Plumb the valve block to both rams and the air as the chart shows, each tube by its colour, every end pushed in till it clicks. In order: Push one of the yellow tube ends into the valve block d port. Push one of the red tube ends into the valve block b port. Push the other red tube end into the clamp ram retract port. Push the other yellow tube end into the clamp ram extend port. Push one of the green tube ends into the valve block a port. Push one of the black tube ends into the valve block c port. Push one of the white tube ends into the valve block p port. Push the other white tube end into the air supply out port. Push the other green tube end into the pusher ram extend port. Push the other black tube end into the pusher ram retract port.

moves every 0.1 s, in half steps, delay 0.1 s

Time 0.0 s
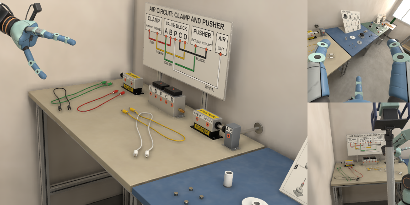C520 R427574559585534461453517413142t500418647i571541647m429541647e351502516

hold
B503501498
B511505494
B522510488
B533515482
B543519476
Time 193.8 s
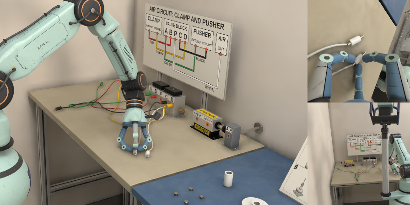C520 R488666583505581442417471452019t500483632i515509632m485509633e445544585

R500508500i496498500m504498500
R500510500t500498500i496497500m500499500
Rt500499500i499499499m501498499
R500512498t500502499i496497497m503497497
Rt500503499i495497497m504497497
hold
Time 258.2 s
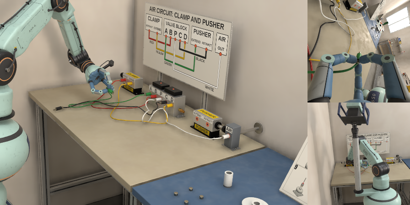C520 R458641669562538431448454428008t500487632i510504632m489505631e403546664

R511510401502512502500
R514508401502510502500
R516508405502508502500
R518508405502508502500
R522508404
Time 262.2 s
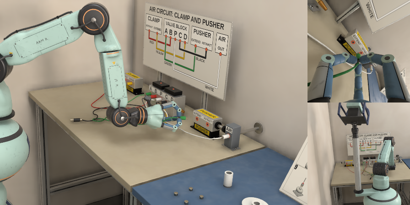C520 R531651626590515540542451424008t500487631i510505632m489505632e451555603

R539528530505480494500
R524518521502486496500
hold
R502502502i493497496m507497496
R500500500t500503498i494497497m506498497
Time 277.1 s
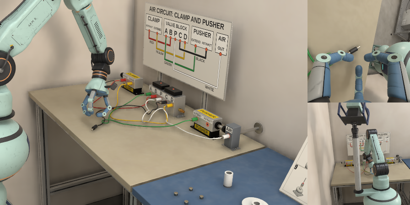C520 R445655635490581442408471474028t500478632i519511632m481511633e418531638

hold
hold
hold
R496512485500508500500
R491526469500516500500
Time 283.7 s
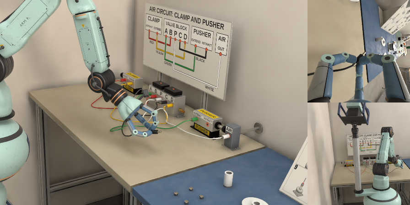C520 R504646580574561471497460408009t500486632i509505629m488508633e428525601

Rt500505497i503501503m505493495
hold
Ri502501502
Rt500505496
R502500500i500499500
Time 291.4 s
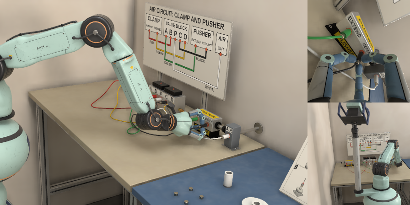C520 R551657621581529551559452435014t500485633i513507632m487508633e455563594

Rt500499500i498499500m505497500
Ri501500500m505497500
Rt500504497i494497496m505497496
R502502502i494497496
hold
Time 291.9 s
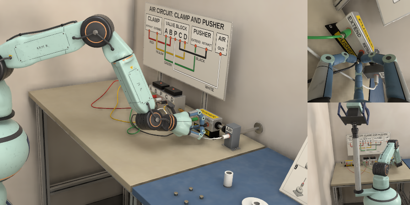C520 R551657621581529551559452435009t500486633i512507633m492504633e455563594

R504502500t500505497i493496496m505498496
Rt500506497i493495495
Ri492495495m506497495
R504502500t500507496i491494494m507496494
R506500503m508496494
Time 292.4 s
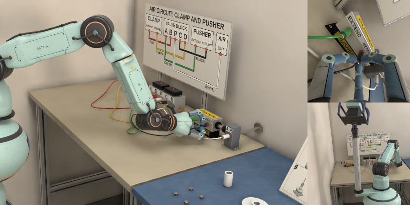C520 R551657621581529552559452435008t500487633i512508633m491505632e455564594

R508496505i490493493m509495493
R509496507t500508495i489493493
R513496509t500509495i489493492m510495492
R515498512
R517500512t500510494i488492491m512494491
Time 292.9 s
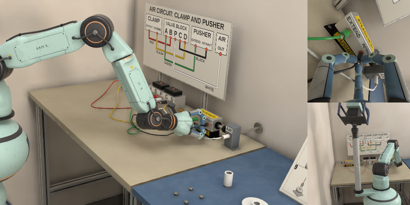C520 R551656622581529551559452435008t500487632i511508632m491505632e455563594

R519500512
R519500512i487491490m513493490
R519500512t500511494i486490490m514493490
hold
R515500510t500512493i485490489m515492489
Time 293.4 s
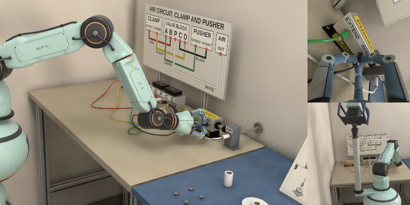C520 R552656622581529551559452435008t500487632i511508632m490504632e456564595

R508500505t500513492i484490488m516492488
R502500502
R496500498t500514491i483489486m517491486
R494500497
Rt500514490i482488484m518490484
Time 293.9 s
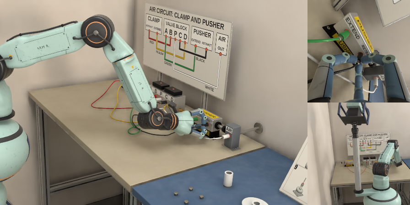C520 R552656622581529552559452435008t500488633i511508633m491505632e456564595

R496500498t500515489i481487483m519489483
Rt500516488i480487482m520489482
Ri480486481m520489481
R498500498t500514489i482488483m518490483
R500500500t500506494i491493491m509495491
Rt500496499i502499498m497502498
R498500498t500492500i506502500m492505500
R496500498t500492500i507502500m491506500
R494496497m493504501
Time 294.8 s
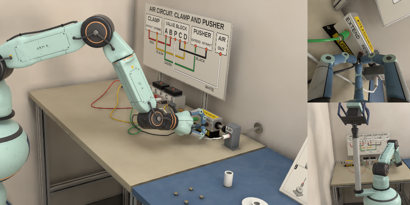C520 R552656622581529551559452435012t500485632i512507632m489506631e455563595

R492490495498500502500t500499500m498501501
R491482493495500508500i500501500
R487474493491500513500
R483464490488500519500
R475456485488500519500t500498500i502501500m498501500
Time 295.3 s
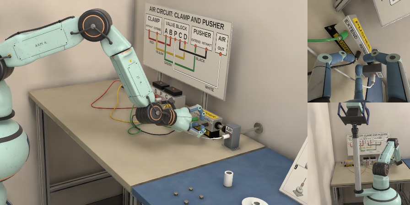C520 R549653621579535550561453437023t500480633i517510632m483510633e453557594

R464452476493500513500
R451448469495500510500t500489500i510505500m490506500
R441444464495498508500t500486504i515508507m485509506
R438444463495498510500t500486506
R436444459495500510500t500491506
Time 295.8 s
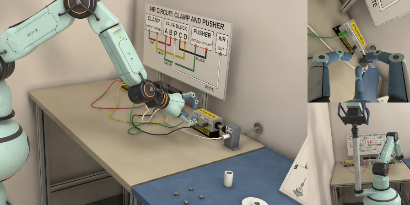C520 R539640614574547547567456440041t500471634i525514634m475514634e442539592

R436446459493500509500m497502502
R436448461493500509500
R440450463495500510500t500499501
R443454466497500508500t500500499
R459464474t500500499
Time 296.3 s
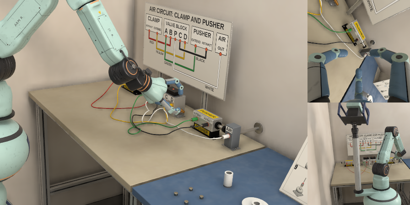C520 R523627604571555544569458442060t500462640i533519639m467519639e425522590

R481484488500498502500
hold
hold
hold
hold
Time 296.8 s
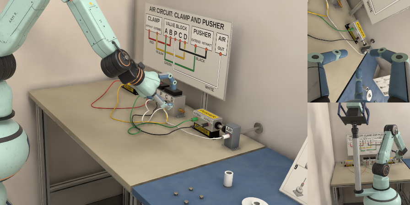C520 R516621599569557544571459443060t500462639i533519639m467519639e419518589

hold
hold
hold
hold
hold
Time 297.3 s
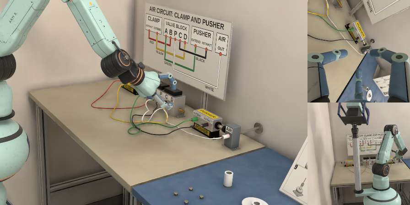C520 R516621599569557544571459443060t500462639i533519639m467519639e419518589

hold
hold
hold
hold
hold
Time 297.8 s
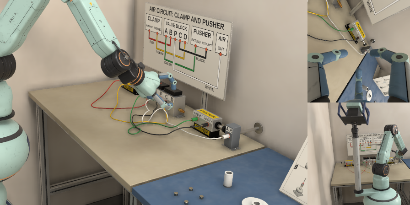C520 R516621599569557544571459443060t500462639i533519639m467519639e419518589

done
